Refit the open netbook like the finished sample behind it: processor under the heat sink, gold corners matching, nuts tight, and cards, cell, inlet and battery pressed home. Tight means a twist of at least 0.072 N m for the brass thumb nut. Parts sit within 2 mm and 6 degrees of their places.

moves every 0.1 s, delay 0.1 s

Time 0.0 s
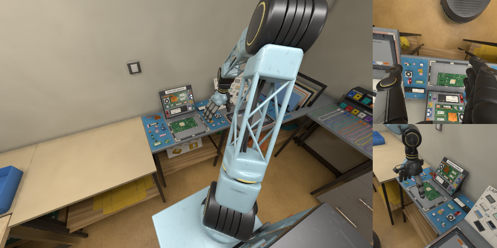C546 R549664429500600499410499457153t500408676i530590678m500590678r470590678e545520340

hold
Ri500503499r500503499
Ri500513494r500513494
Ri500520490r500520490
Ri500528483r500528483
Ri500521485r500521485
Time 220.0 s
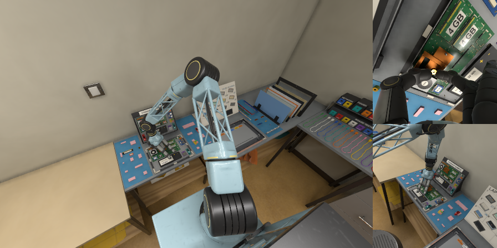C546 R443729400511599493585487449007t500482658i530620661m500512660r470624658e511573390

R500500500500518500500i500493506r500492506
R500500500500519500500t500513493i500492506m500482488r500492506
R501500500500519500500i500494505r500492506
R501500500500518500500i500495503r500492505
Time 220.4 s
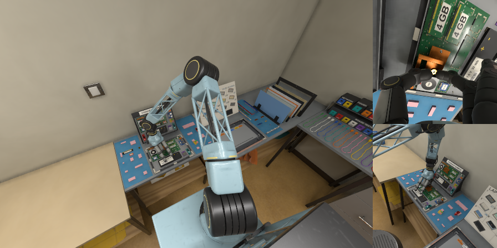C546 R443729400509599490568487427006t500483658i530612667m500512660r470614666e510572390

R501500500500518500500r500492505
R501500500500518500500r500492505
R501500500500519500500r500492505
R501500500500519500500
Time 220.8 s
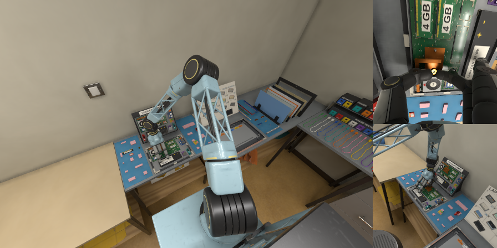C546 R443729400505599488545487412006t500483658i530603673m500512660r470604672e510570389

R501500500500518499500
R501500499500519499500
R501500499500519500500
R501500499500518500500
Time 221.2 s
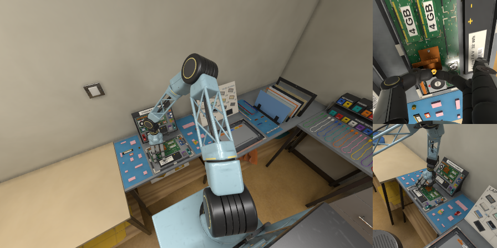C546 R443729400503599488518487403006t500483658i530602674m500512660r470600675e508568387

R501500499500513500500
R501500499500509500500
R500500500500499500500
hold
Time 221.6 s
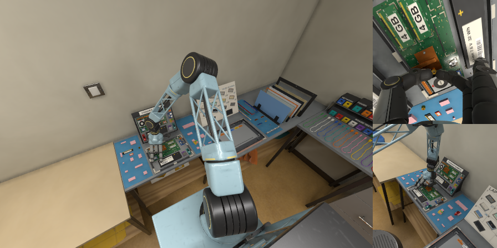C546 R443729400500599488502488401006t500483658i530602674m500512660r470600675e507566386

hold
hold
hold
R501500500500507500500
R501500500500513500500
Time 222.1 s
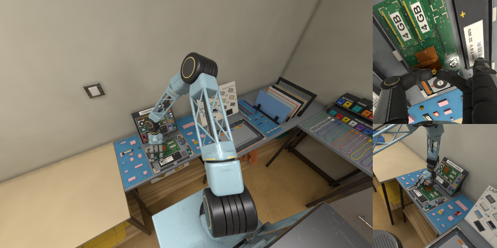C546 R443729400501599488505488401006t500483658i530602674m500512660r470600675e507567386

R501500500500513500500
R501500500500510500500
R501500500500506500500
hold
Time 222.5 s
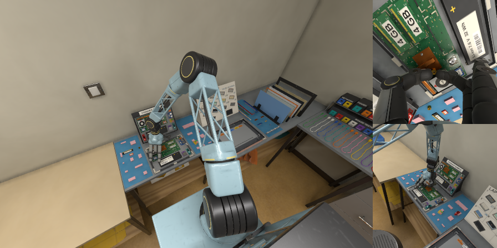C546 R443729400499599488488488401006t500483658i530602674m500512660r470600675e506565385

hold
Rt500509495i500505497m500485492
R500500500t500503498i500502499m500495497
Rt500499500i500500501m500501500
Ri500499501
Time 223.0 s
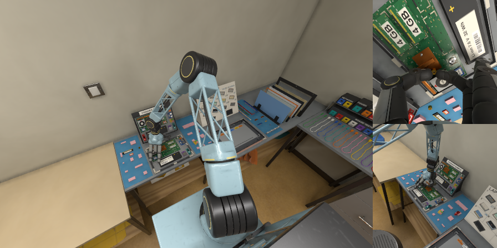C546 R443729400499599488487488402006t500483658i530604673m500512660r470600675e506565385

Rt500499500
Rt500498500i500503498m500503500r500505497
Rt500496500i500513491m500505500r500514491
Rt500498500i500512492m500505500r500515490
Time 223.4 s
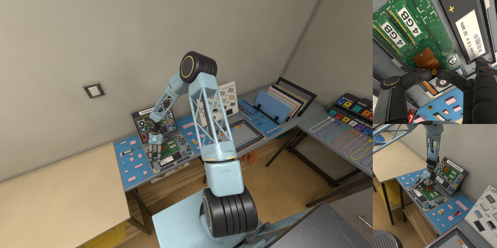C546 R443729400499599488487488402010t500481658i530604673m500514660r470602673e506565385

Ri500512491r500515489
Ri500510492r500513490
Ri500505496
R500499500i500506495r500506495
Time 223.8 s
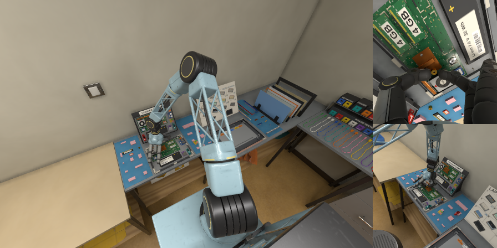C546 R443729400499599488487488402015t500480658i530616664m500518660r470620660e506565385

Ri500505496
R500497500i500505496
R500495500i500505496
R500493500
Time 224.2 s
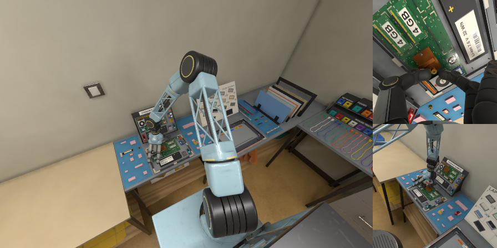C546 R443728400499599488487488402015t500480658i530622660m500518660r470624657e507565385

R499492499i500502498
R491495496500498500500
R482498492500495500500
R472500487500493500500
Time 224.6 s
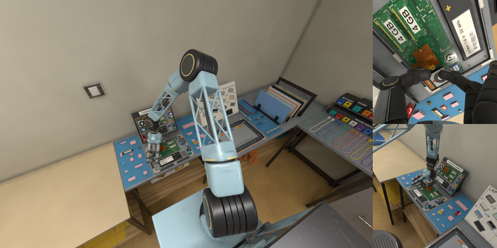C546 R440725399499599488489488401015t500480658i530624657m500518660r470624657e506563384

R466500485501491500500
R459500487501489500500
R453500492501488500500
R454500501501488501500
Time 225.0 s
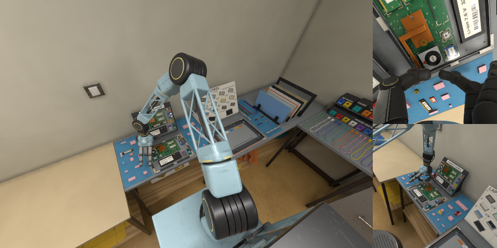C546 R424725394501599489504489401015t500480658i530624657m500518660r470624657e496565383

R458500508501489501500
R467501512501491500500
R474503511501493500500
R485505507501496501500
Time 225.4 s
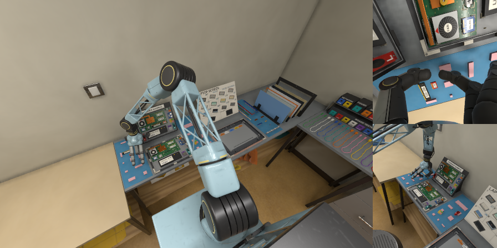C546 R408726397502599490519489402015t500480658i530624657m500518660r470624657e486573384

R494507503
R498505501
R499502500500500500500
hold
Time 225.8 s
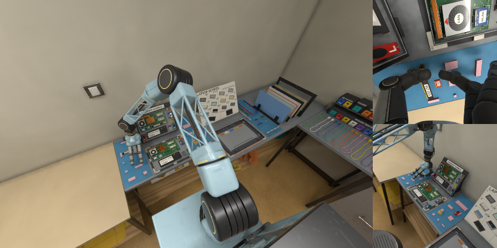C546 R404728399502600490522490403015t500480658i530624657m500518660r470624657e483577385

hold
R501500503500497500500
R501500506500494500500
R500500509500491500500
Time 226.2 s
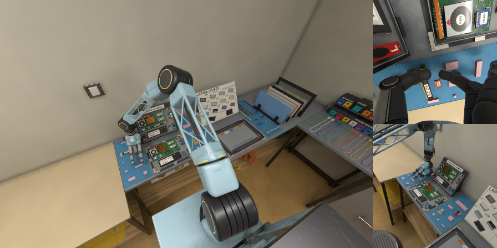C546 R405728400502600490525490404015t500480658i530624657m500518660r470624657e483578385

R499500512500489500500
R500500512501489500500
R500500511501489500500
R500499508500491500500
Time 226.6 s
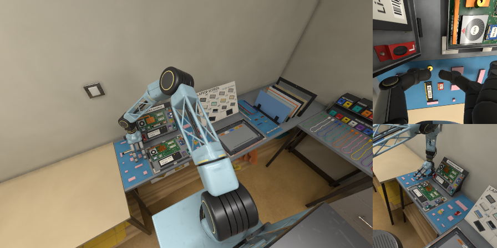C546 R405728404504600491540490409015t500480658i530624657m500518660r470624657e485581387

R500500506500495500500
R500500503500498500500
hold
hold
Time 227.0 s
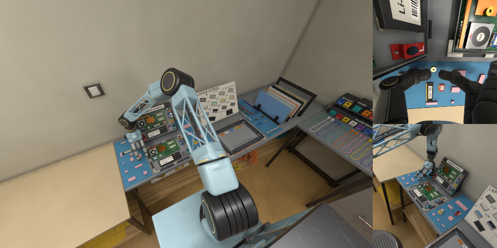C546 R404728406504600491547490412015t500480658i530624657m500518660r470624657e485583388

hold
R500504501
R500508501501500501500
R500509500
R500506499
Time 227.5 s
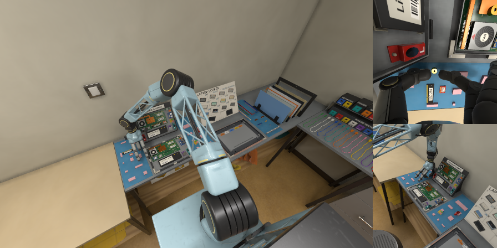C546 R404730407504600492546491412015t500480658i530624657m500518660r470624657e485583388

R500503500
hold
R500500500
hold
Rt500502500m500498500
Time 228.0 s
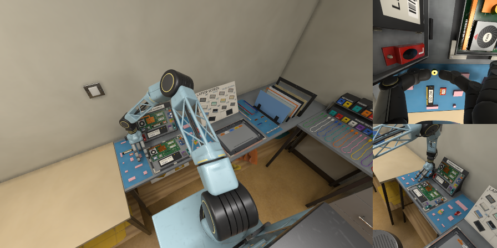C546 R404732407504600492546491412015t500480658i530624657m500518660r470624657e484584389

Rt500505500m500495500
Rm500495500
Rt500504500m500495500
Rt500504500m500494500
Rt500499500m500498499
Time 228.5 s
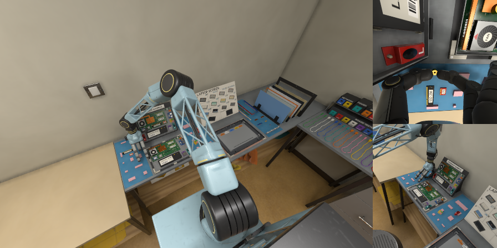C546 R404732407504600492546491412007t500484658i530624657m500514661r470624657e484584389

Rt500500499i500496503m500497498r500496503
Ri500494505m500497497r500494505
Rt500503499i500493506m500496498
Rt500503499i500494505r500496504
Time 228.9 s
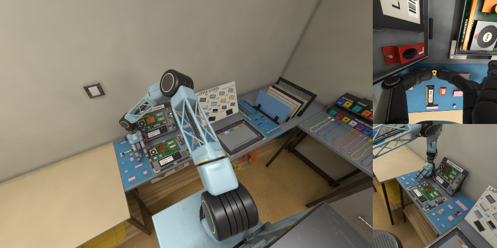C546 R404731407504600492546491412007t500483658i530621660m500513661r470621660e484584389

Ri500495504r500495504
hold
hold
R500499500i500498501r500498501
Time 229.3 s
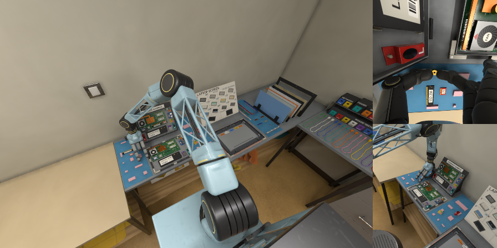C546 R404731407504600492546491412007t500484658i530615665m500513661r470615665e484584389

R500497500
R500494500
R501490499
R503486497500499500500
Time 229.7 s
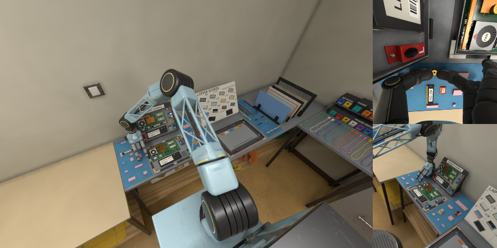C546 R404730407504600492546491412006t500484658i530613666m500513661r470613666e485584388

R505484492500497500500
R510488483500493500500
R517495477500490500500
R529498482499486500500e520487501
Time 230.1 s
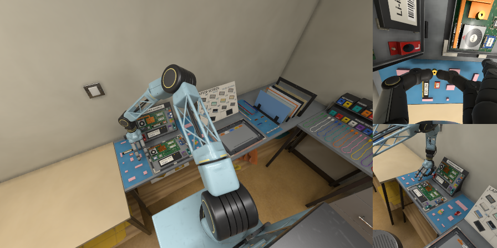C546 R407725403504600493551492414006t500484658i530613666m500513661r470613666e487578387

R540499492499484500500e530490505
R546500504500484500500e535491506
R547500510500484500500
R547500512499485499500
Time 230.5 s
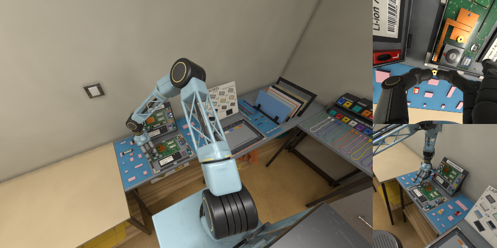C546 R422724399505600494569492428006t500484658i530613666m500513661r470613666e498572387

R546500512499485499500
R543500511500486500500
R538500509500488500500
R531500507500490499500
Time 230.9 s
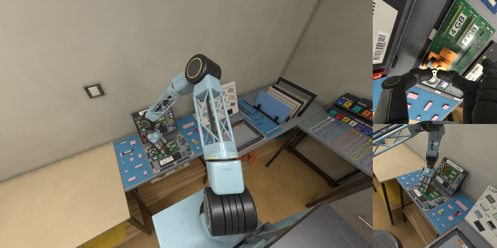C546 R442724403506600495584492446006t500484658i530613666m500513661r470613666e514569389

R524501506500492499500
R516503504500495500500
R509505502500497500500
R503504501
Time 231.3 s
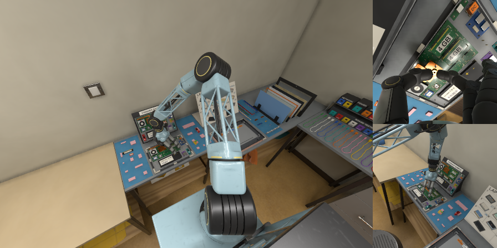C546 R453725406506600495590492457006t500484658i530613666m500513661r470613666e522568389

hold
hold
hold
R500501500501500501500
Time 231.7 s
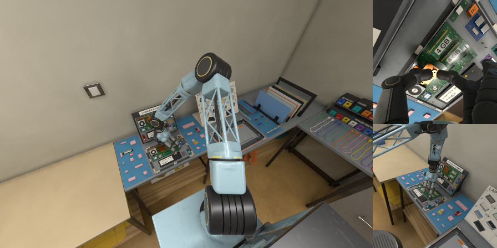C546 R454726406507600496590492458006t500484658i530613666m500513661r470613666e522569389

R500502499502501502500
R501503499502501502500
R501503500
R500504501
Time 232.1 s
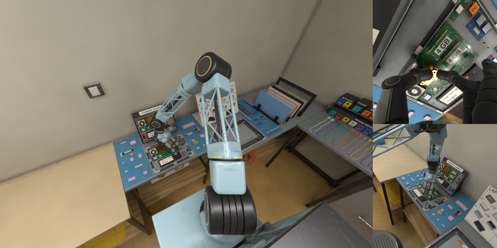C546 R454727406505600498590495457006t500484658i530613666m500513661r470613666e522568389

R500504500
hold
hold
R500501499498505497500t500503498m500496498
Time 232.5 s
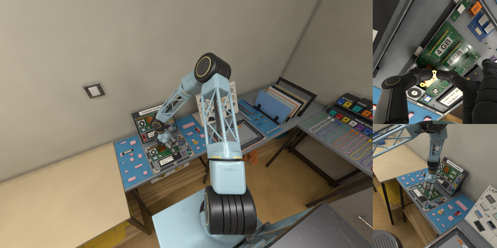C546 R454728407504600498590495457006t500484658i530613666m500512660r470613666e522569389

R500501499496512494500t500505497i500498501m500492496r500498502
R500501499496529495500t500508496i500493504m500489494r500494504
R500500499498545498500t500508496i500492505m500488493r500492505e495498498
R500500499500553500500i500492505r500492505
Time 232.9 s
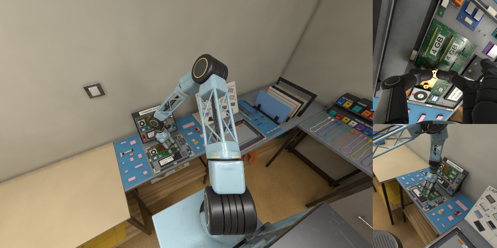C546 R454728406509599491572488432006t500484658i530609668m500512661r470610668e519570390

R500500499499556500500i500493504r500492505
R500500499498557499500i500492504r500492505
R500500499497557500500i500492504r500493504
R500500500497558501500
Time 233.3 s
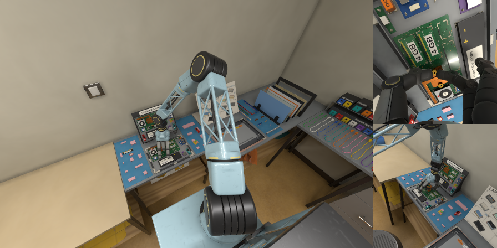C546 R454728406499599486496486401006t500484658i530600674m500512661r470600674e517566387

R500500500498558501500
R500500500499557500500
R499500500499556500500
R499500500499556500500
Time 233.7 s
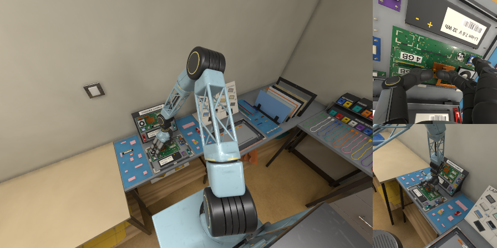C546 R454728406487599490421483441006t500484658i530596676m500513661r470597676e513560383

R499500500500557500500
R500500500500542500500
R500500501500519500500
hold
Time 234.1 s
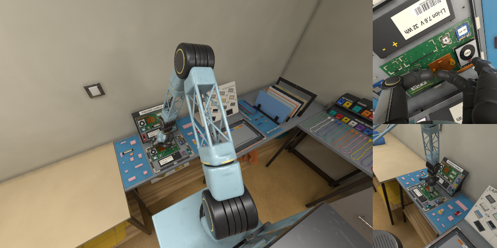C546 R454728407483599500402483506006t500484658i530596676m500513661r470597676e502553377

hold
R500500500500500500500
Ri500499501m500486491r500499500
hold
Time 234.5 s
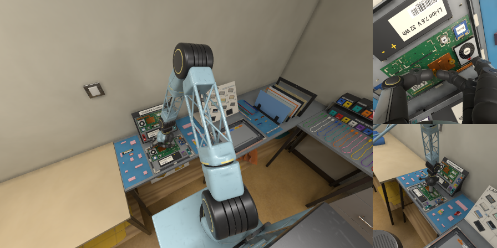C546 R453728406483599500402483509006t500484658i530596676m500513661r470597676e500553376

hold
R501500501500498500500t500506497m500489493r500499500
R501501501500496500500t500502499m500496498
R501501501500494500500t500499500m500501500r500501500
R501501501500488500500i500501500r500501500
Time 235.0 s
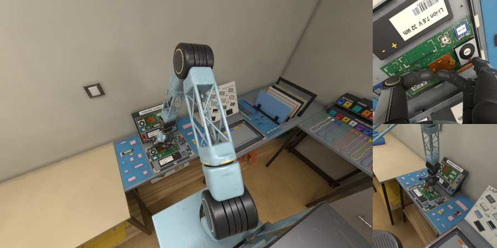C546 R453728406483599500402483506006t500484658i530595677m500513661r470595676e501553376

R500501500500470500500t500498500m500501500
R500500500500451500500t500498500m500502500
R501500500500444500500t500496500i500506496m500504500r500506497
R501500501500444500500t500498500i500514492m500503499r500517490
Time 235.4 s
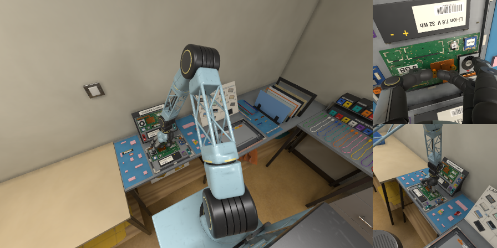C546 R453728406485599493409483463008t500483658i530596676m500514661r470596676e509557381

R500500500501443500500i500517490r500520488
R500500500501442499500i500516490r500516489
R500500500502442499500i500514489r500512490
R499500500503443500500i500511491r500508493
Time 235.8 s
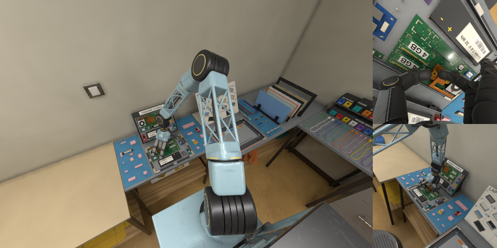C546 R454728406495599485470484406013t500481658i530613667m500517660r470616665e518565387

R500501499502444500500r500506495
R500500499502446500500i500504496
R500500500501447500500i500502498r500502499
R500500500500447500500
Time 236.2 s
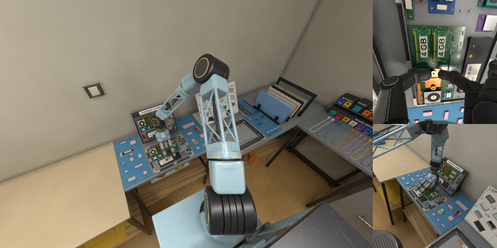C546 R454728406506599489552488416013t500481658i530623658m500517660r470624657e520570390

R500500500500460500500
R500500499500481500500
hold
hold
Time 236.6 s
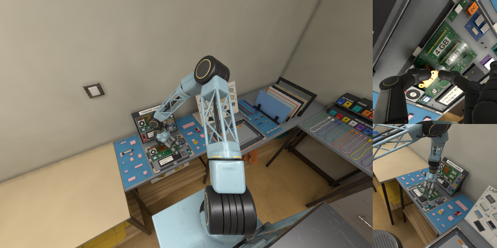C546 R454728406510599494590488458014t500480658i530624657m500517660r470625657e522572391

Rt500501499
R500500500500501500500m500496500
R500500500500502500500t500501500m500495500
R500500500500503500500m500495500
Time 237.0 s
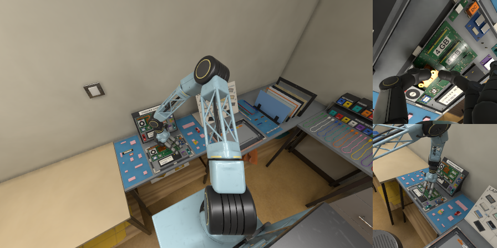C546 R454728406510599494590488458013t500480658i530624657m500516660r470625657e521572391

Rm500495500
R500500500500503500500m500495500
R500500500500505500500m500499499
R500500500500517500500t500503498i500498502m500497497r500498501
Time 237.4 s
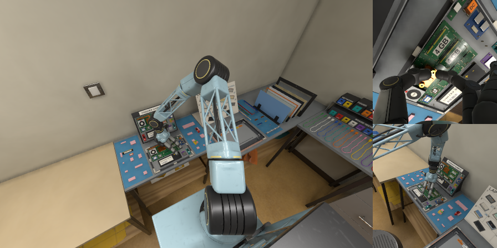C546 R454728406510599494588488454007t500480658i530624657m500510661r470625657e521572391

R500500500500536500500t500506497i500495504m500493495r500495504
R500499500500550500500t500507496i500493506m500489494r500493506
R500499500499554500500i500492506r500492506
R500499500498556500500t500508496i500492506m500488493r500492506
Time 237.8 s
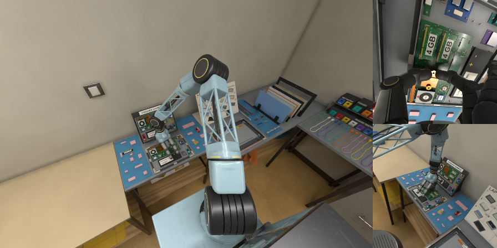C546 R454728406507599490556488418006t500482658i530620660m500511660r470620660e520570390

R500499500498557500500i500492506r500492506
R500499501497557500500i500492505r500492505
R500500501497557500500i500492505r500492505
R500500501498556501500i500492505r500492505
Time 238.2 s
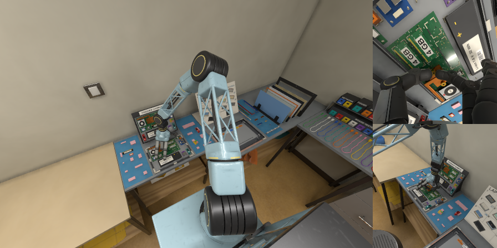C546 R454728406496599485475485405006t500482658i530611667m500511661r470611668e518565387

R500500500499556500500i500492505r500492505
R500500500500556500500i500492504r500492505
R500500500500556500500i500491504m500487492r500493503
R501500500500553500500
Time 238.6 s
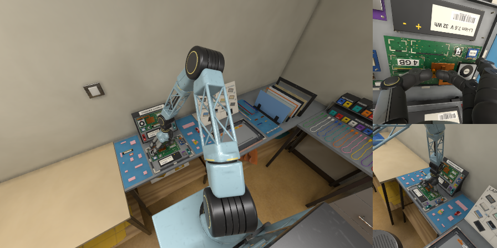C546 R453728406485599492411483457006t500483658i530601673m500511661r470601674e510558381

R501499501500534500500
Rr500498501
hold
hold
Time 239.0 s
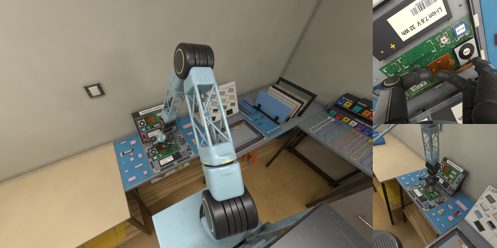C546 R453728406483599501402483508006t500483658i530595676m500511661r470596675e501553376

R500500500500500500500
hold
hold
hold
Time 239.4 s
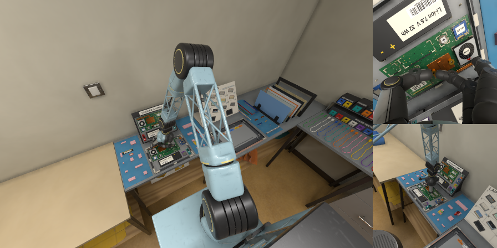C546 R453728406483599501402483508006t500483658i530595676m500511661r470595676e500553376

R500500500500500500500
hold
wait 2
R501500500500498500500t500504498m500490495
R502500501500496500500t500501499m500497498
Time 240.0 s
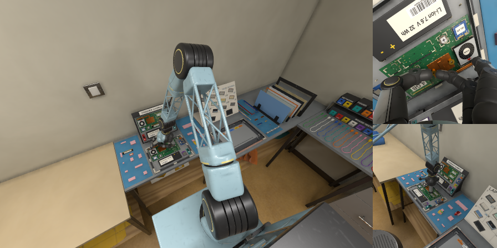C546 R453728406483599501402483508006t500483658i530595676m500511661r470595676e500553376

R502500501500494500500t500499500m500501500
R502500501500489499500
R501500500500470499500t500498500m500501500
R500501500500451500500t500498500m500501499
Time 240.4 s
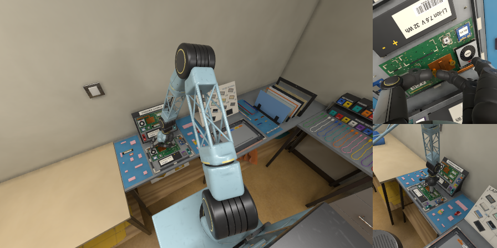C546 R454728407484599499401484498007t500482658i530595676m500513661r470595676e502554377

R501501501499444500500t500496500i500511495m500505499r500511494
R500500501499444500500t500498500i500516491m500504499r500517491
R499499500500443500500t500501500i500517490r500517490
R500500499501442500500t500501500i500515490r500516489
